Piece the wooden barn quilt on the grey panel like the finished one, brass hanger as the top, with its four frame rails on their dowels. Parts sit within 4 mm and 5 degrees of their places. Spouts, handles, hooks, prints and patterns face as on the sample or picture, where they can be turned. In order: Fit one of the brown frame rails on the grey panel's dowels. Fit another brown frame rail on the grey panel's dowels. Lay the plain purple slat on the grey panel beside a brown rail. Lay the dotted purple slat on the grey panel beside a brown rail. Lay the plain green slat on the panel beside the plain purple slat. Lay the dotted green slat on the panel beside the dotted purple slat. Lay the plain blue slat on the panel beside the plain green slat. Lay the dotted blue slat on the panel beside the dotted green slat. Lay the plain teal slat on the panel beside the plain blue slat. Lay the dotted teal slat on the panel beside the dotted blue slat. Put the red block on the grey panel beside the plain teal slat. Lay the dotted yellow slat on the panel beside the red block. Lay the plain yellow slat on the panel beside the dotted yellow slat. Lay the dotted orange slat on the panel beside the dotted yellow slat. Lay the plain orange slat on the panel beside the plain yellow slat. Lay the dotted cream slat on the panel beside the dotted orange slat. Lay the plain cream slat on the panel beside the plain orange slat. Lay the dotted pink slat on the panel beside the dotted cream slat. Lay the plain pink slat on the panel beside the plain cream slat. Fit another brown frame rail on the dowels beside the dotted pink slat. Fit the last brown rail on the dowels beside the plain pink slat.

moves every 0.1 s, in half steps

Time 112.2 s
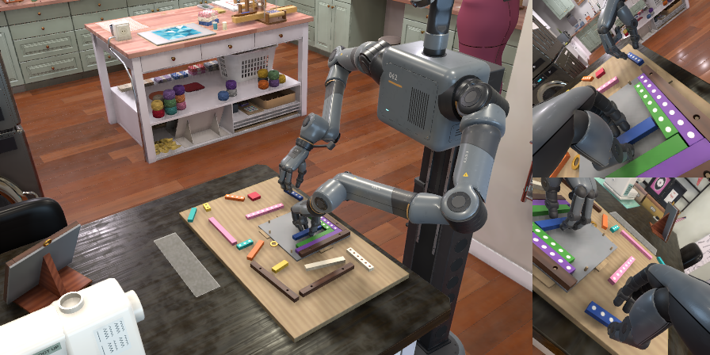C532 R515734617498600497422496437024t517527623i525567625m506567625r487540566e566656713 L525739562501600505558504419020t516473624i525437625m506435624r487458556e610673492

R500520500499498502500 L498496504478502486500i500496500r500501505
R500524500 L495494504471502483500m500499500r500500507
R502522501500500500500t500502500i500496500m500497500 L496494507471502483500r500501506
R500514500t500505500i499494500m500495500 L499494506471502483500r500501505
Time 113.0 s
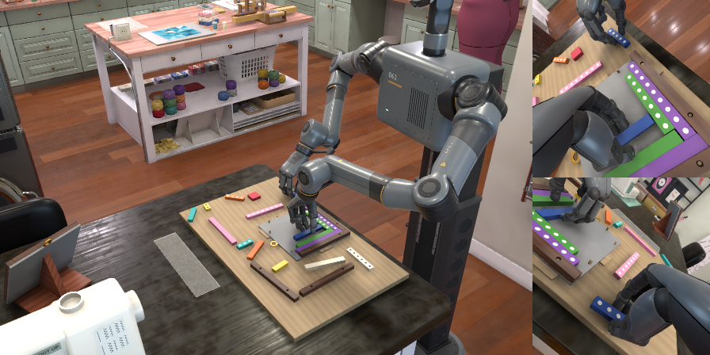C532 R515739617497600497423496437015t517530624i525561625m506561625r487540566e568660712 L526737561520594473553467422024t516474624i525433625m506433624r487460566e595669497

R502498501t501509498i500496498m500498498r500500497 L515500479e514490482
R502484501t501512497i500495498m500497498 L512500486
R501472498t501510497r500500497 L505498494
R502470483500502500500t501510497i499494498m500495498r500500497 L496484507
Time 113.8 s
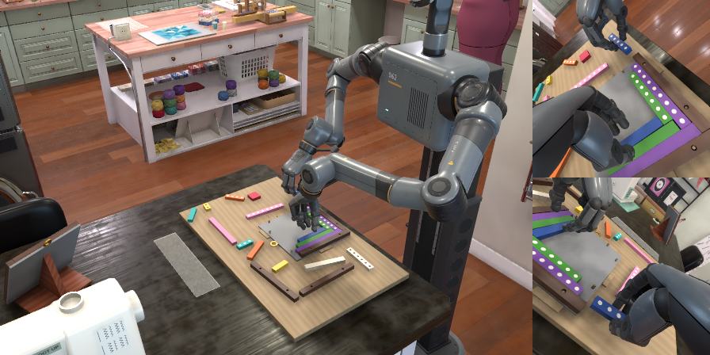C532 R518732606497600497421496439013t516531623i525560625m506561624r487540560e564668707 L526732556516596478555473421024t516474624i525433625m506433624r487460566e599666492

R520498409500504500500e477582432 L480496408524498515500
R519500411500504500500e478576425 L478498399523498516500
R516500412500506500500r500501499e481572420 L477498405523498516500
R517502414 L480498425521498515500
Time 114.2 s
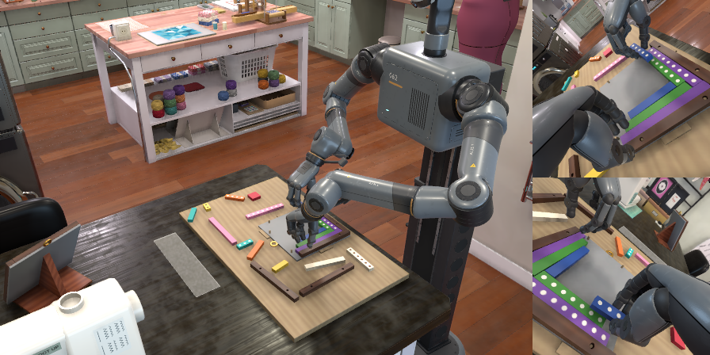C532 R521732588497600497419496441013t516531623i525560625m506561624r487541558e559685691 L522731539506600493558491419024t516474624i525433625m506433624r487460566e611663485

R518504417500504500500 L486498448516500513500
R514504433500504500500 L494498472510500507500
R510504454
R505504478500502500500
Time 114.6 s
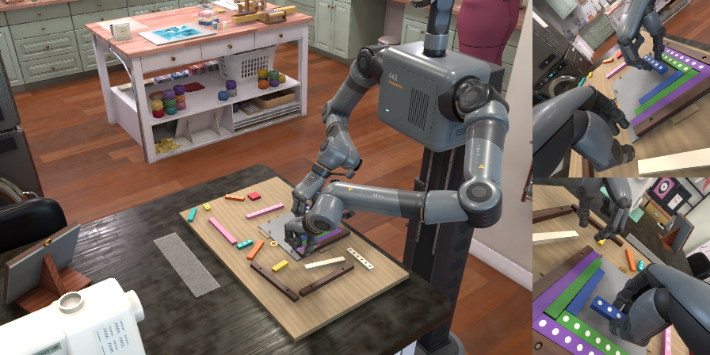C532 R525733571497600498418496443013t516531623i525560625m506561624r487542557e558694677 L519731529498600504558504419024t516474624i525433625m506433624r487460566e615663484

hold
hold
hold
R497510501498502499500
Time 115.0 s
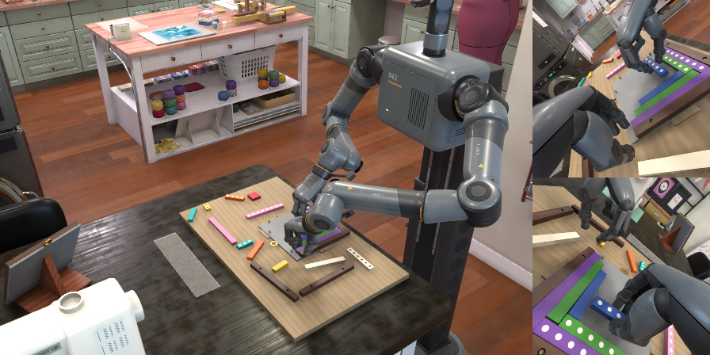C532 R525733570497600498417496444013t516531623i525560625m506561624r487542557e558695675 L519731530498600503558504419024t516474624i525433625m506433624r487460566e615663484

R495518502497502496500t501508498i500495499m500497499
R496520503t500503500i500498500m500499500
R499516502t500499500i500501500m500501500
R501512498t500499500m500501500
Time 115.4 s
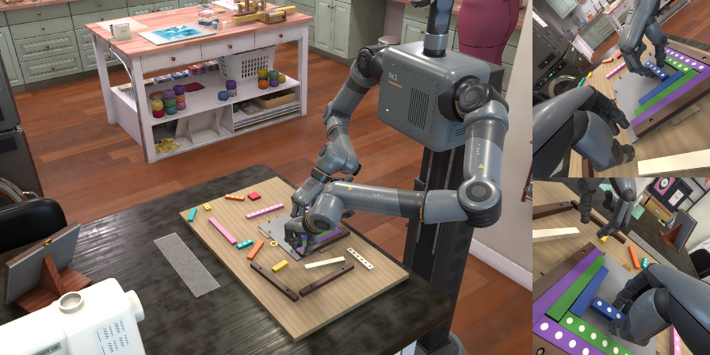C532 R524737571499600497417497445014t516530624i525561625m506562625r487542557e559695676 L519731530498600503558504419024t516474624i525433625m506433624r487460566e615663484

Rt500498500i500502500m500502500
R501502498t500498500i500503500m500503500
R501500498501502498500t500497500i500504500m500503500
R498498499508500488500t500498500i500504500m500503500r500499503
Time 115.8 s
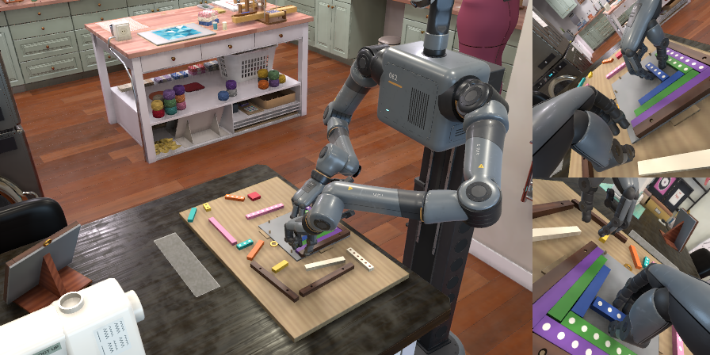C532 R524738570499600497416498445020t516528624i525564625m506565625r487542557e559695675 L519731530498600503558504419024t516474624i525433625m506433624r487460566e615663484

R496494498515500479500r500498506
R496494495517498475500r500498506e464500466
R496494495518498473500m500501500r500499506
R496494495520498474500
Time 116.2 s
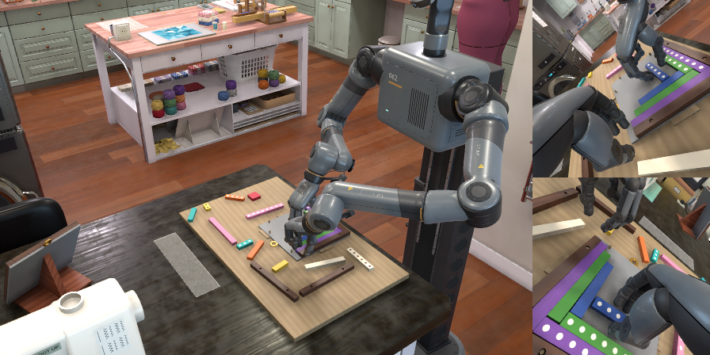C532 R524737570516598509419519445023t516527624i525567625m506567625r487540564e552696669 L519731530498600503558504419024t516474624i525433625m506433624r487460566e615663484

R499494497519500476500t501500500
R507496504511500483500r500500501
R517498511
R521498515
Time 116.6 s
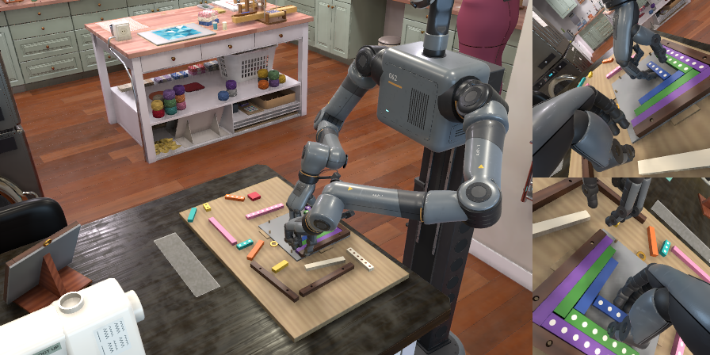C532 R526736571528594518422533447023t517527624i525567625m506567625r487540566e550696664 L519731530498600503558504419024t516474624i525433625m506433624r487460566e615663484

R522500514
R516500508
R508498502 L500500500
R496484495
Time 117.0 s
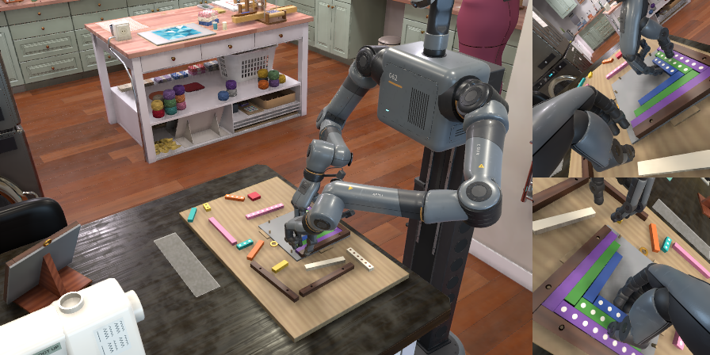C532 R530736573528594518422533447023t517527624i525567625m506567625r487540566e552696667 L519731530498600503558504419024t516474624i525433625m506433624r487460566e615663484

R482472491
R469474495500506504500
R457482505499512506500
R433490513498516508500
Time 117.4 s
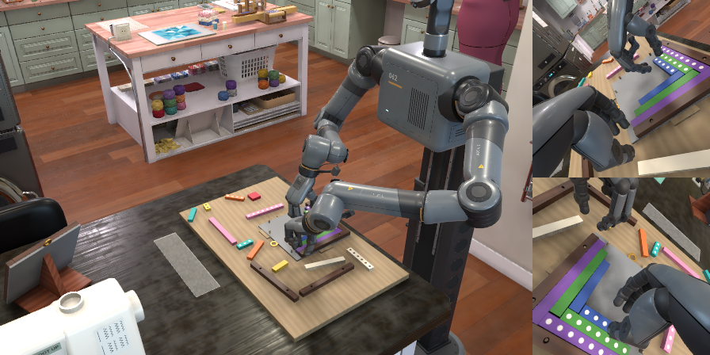C532 R523731572526595516419531450023t517527624i525567625m506567625r487540566e549696665 L519731530498600503558504419024t516474624i525433625m506433624r487460566e615663484

R410494517497518510500
R400498518496518512500
R400500518496518512500e476484503
R400500518497520510500e476482499
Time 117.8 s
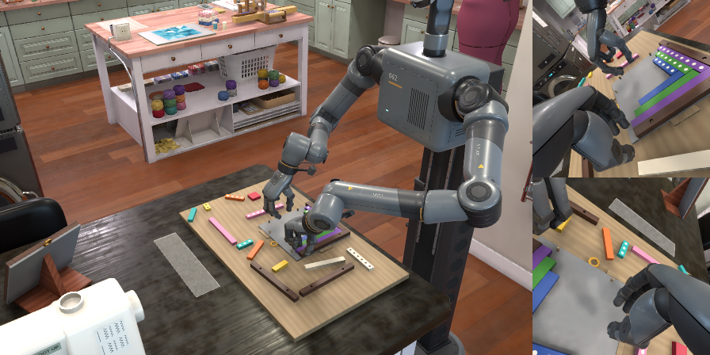C532 R506730575522597511412525460023t517527624i525567625m506567625r487540566e545693665 L519731530498600503558504419024t516474624i525433625m506433624r487460566e615663484

R401498517497520510500
R403498517498518512500
R403500517498518512500
R401500517496520512500
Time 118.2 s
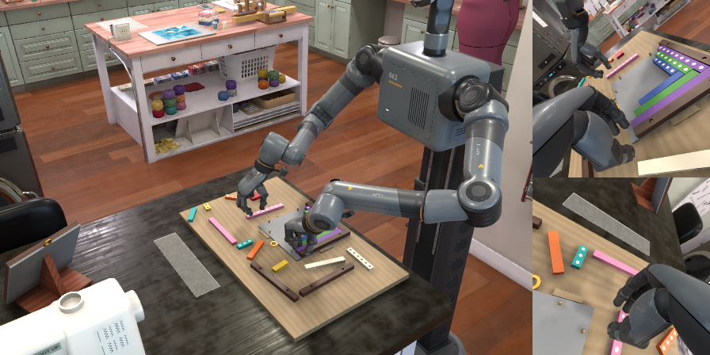C532 R481730579515599506405516474024t517527624i525567625m506567625r487540566e540690663 L519731530498600503558504419024t516474624i525433625m506433624r487460566e615663484

R401500517496520512500
R401498517496518512500
R403498517496518512500
R402500519498520512500
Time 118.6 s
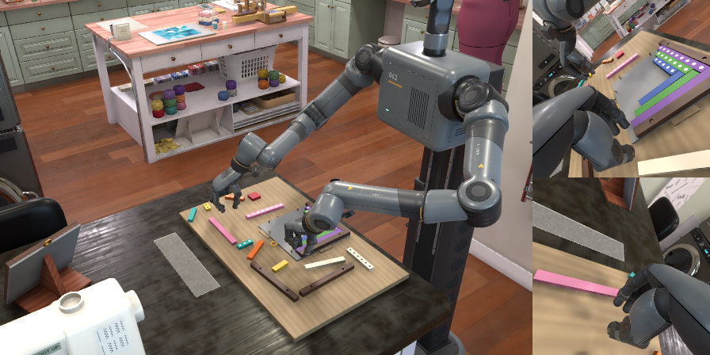C532 R459729583508600502401508488024t517527624i525567625m506567625r487540566e535687658 L519731530498600503558504419024t516474624i525433625m506433624r487460566e615663484

R403502517498520512500
R401504517496518512500e466476465
R407508515496518512500e467474463
R424514512499516511500
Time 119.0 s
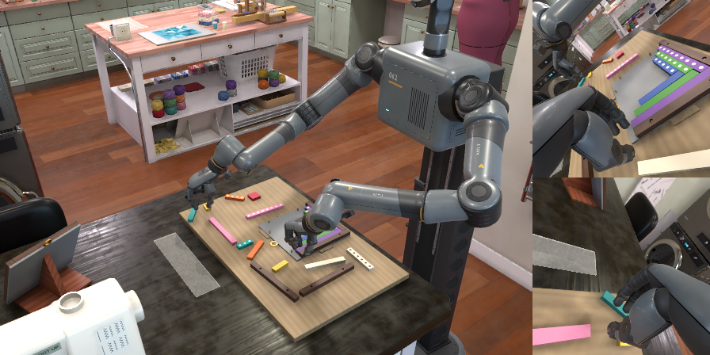C532 R437730587501600499400501503024t517527624i525567625m506567625r487540566e528682650 L519731530498600503558504419024t516474624i525433625m506433624r487460566e615663484

R449516507498514508500
R475510505499508506500
hold
hold
